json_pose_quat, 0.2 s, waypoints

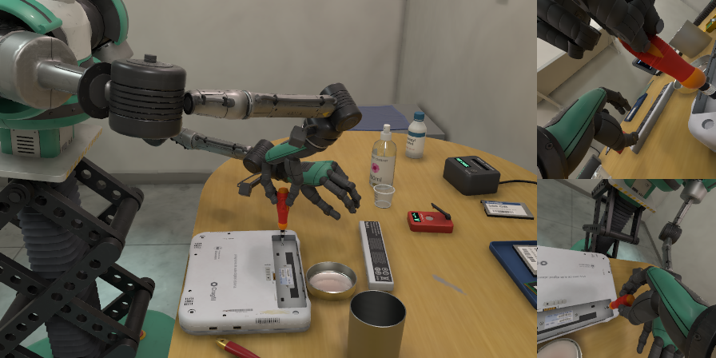R 488 -165 126, 0 -1 -100, -80 60 0, 14, tips 14 31 124, 23 58 124, 7 63 125, -10 43 56, -22 42 51. L 618 -116 70, 68 -27 -69, -45 59 -67, 44, tips 15 -17 124, 23 -76 125, 6 -76 125, -10 -40 66, -22 -39 59. Camera 439 -1012 574, 2 90 -43, 100 -3 0
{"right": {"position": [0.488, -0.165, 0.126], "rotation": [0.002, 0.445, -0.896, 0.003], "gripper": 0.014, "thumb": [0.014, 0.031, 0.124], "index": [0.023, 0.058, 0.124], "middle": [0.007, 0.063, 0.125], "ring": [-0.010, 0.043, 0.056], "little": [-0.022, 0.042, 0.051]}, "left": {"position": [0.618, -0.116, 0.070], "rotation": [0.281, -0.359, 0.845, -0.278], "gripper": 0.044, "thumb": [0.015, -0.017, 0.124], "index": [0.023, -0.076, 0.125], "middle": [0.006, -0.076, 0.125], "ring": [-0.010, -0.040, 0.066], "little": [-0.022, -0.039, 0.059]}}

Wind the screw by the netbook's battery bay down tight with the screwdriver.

{"right": {"position": [0.486, -0.165, 0.125], "rotation": [0.004, 0.034, -0.999, 0.004], "gripper": 0.000, "thumb": [0.018, 0.057, 0.113], "index": [0.021, 0.050, 0.122], "middle": [0.005, 0.046, 0.116], "ring": [-0.010, 0.043, 0.055], "little": [-0.021, 0.041, 0.051]}, "left": {"position": [0.617, -0.116, 0.070], "rotation": [0.281, -0.356, 0.848, -0.273], "little": [-0.021, -0.039, 0.060]}}
